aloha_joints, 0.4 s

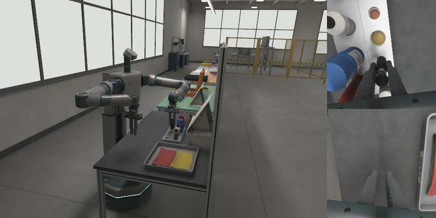R joints 84 79 -85 127 -92 90 -47, 438 -426 158, 0 0 -100, 100 9 0, 20. L joints 84 28 -98 117 -100 83 15, 501 78 82, 0 0 -100, -97 -26 0, 25. Torso joints 737. Base. Camera 1399 -1707 832, -47 84 -29, 87 49 3
[1.470, 0.492, -1.703, 2.038, -1.738, 1.449, 0.256, 0.19, 1.464, 1.371, -1.491, 2.213, -1.605, 1.568, -0.822, 0.16, 0.737, 0.000, 0.000, 0.000]

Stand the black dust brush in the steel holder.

[1.456, 0.491, -1.710, 2.031, -1.755, 1.441, 0.254, 0.15, 1.464, 1.371, -1.491, 2.213, -1.605, 1.568, -0.822, 0.16, 0.737, 0.000, 0.000, 0.000]
